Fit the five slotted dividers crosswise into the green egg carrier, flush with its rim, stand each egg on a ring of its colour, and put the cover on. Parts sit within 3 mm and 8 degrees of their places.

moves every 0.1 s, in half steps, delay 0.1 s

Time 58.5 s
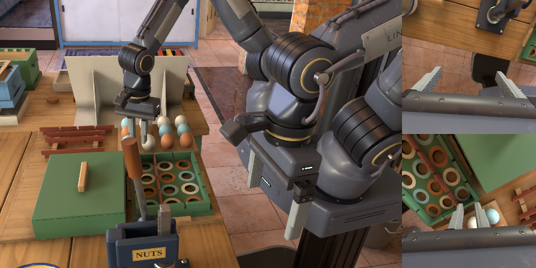C530 R466631466500600500404500528022e502516507 L535593357500600500467500595110e603500377

R439498559500538500500
R438498561500538500500
R435498562500538500500
R438498561500538500500
R438500561499538502500e481522520
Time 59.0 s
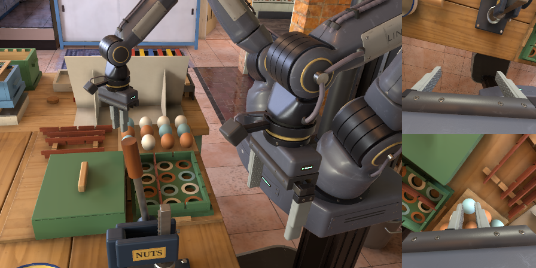C530 R449630481500600499419501559022e500519511 L535593357500600500467500595110e603500377

R438500561502538501500e480526518
R439500559502538501500e478526512
R442500556500538500500e480526507
R449500550499538502500e481524505
R459502541499538502500
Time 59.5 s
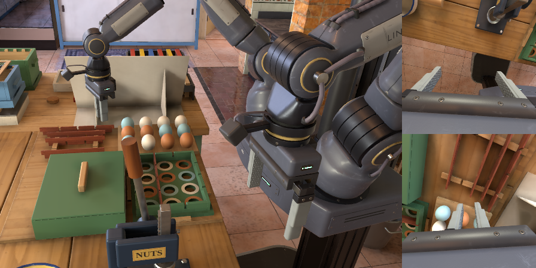C530 R433631496500600500445501583022e494525515 L535593357500600500467500595110e603500377

R464502535502538501500
R468506530500534500500
R464516535500532500500
R455534546500524500500
R456546544502516501500
